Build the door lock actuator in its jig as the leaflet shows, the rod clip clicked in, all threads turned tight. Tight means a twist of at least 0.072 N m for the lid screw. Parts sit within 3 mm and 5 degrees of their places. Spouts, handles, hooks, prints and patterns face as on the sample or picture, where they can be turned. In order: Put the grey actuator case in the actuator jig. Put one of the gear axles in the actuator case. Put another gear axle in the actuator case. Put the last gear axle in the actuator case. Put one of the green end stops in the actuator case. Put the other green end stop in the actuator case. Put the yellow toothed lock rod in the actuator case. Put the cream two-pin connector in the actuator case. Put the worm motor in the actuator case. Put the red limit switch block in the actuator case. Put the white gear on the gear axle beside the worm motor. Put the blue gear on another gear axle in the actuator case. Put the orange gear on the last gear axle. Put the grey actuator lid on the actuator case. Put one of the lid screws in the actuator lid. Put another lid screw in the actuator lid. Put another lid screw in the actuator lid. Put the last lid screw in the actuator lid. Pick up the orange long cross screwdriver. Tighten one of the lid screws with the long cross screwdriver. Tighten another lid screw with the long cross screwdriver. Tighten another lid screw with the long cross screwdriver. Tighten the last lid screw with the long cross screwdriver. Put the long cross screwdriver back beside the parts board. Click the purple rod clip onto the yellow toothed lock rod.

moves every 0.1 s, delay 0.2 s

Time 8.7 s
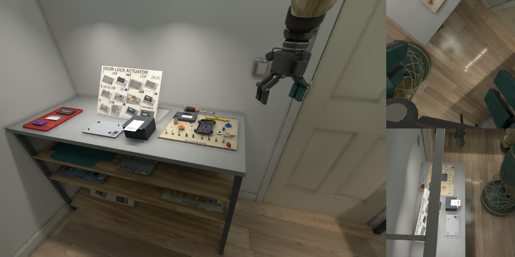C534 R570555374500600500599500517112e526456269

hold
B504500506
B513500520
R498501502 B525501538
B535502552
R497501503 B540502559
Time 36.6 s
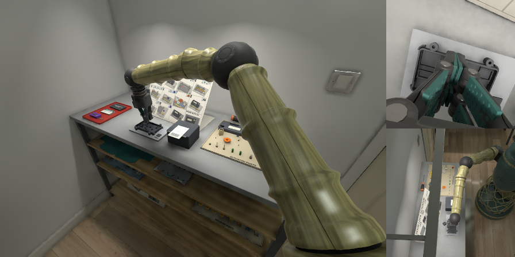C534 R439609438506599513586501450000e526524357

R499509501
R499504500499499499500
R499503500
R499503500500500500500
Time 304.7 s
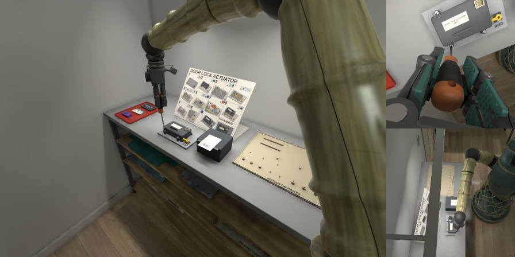C534 R463575418500600500516500401031e538485330

R499499499500496500500e504502502
R499495499500488500500e506502503
R499493499500478500500e511503506
R499494499500462500500e517508512
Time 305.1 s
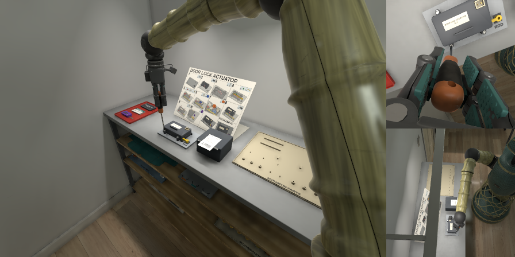C534 R463575418500600500521500402031e539486330

R498498500499448500500e521514517
R499500500499442500500
R499500499499440500500e522518518
R499499497500442500500
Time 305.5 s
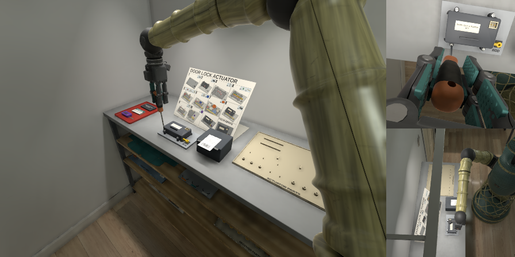C534 R462573418500600500574500433031e545489334

R499500498500443500500e519518516
R499500498499443500500
R500501499499443500500e516520515
R501500498500444500500
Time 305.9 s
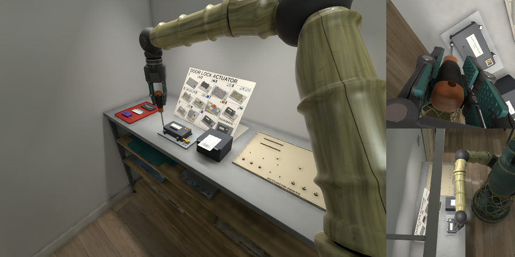C534 R462573417500600500599500514031e554497341

R501500498500445500500e513518513
R500499499500446500500
R501501499499446499500e510519513
R501500499499446499500
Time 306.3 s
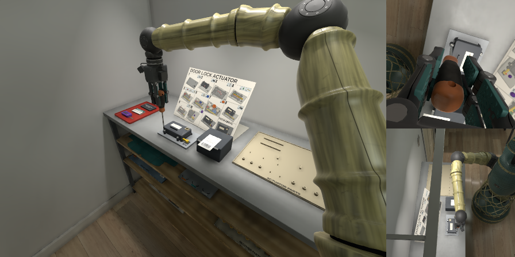C534 R462573417500600500556500583031e561504347

R501500500500445500500e509518511
R501500500500446500500
R502500500500446500500e508518510
R501500500499446499500
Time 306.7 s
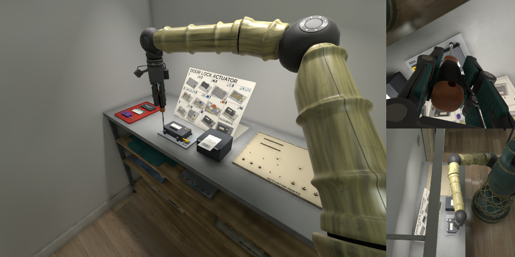C534 R463573416500600500488500599031e565512352

R501501500499446499500e504517509
R500500501500447500500
R501500501500448500500e504516508
R501499501500448500500
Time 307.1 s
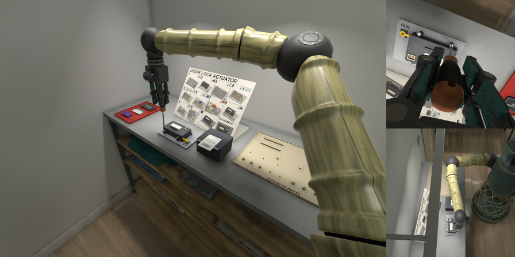C534 R464573417500600500414500552031e567519356

R500502501499455500500e501514507
R499505501500470500500
R499507499500493500500
R500505497500521500500e500497499
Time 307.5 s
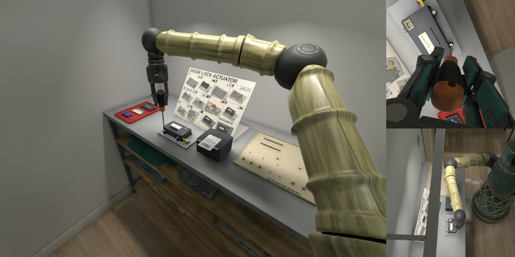C534 R464574417499600500401499485031e569525359

R499503496500540500500e499492496
R498503496500548500500e497489495
R496503496499552500500e494487494
R496504497499553501500e493486494
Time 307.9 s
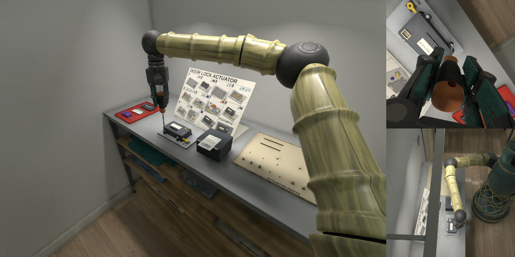C534 R464575417500600501402499519031e569524358

R496504499499555501500e492486494
R497504501499555501500e492487494
R497504501499556501500e491487493
R497504501499555501500e491486492
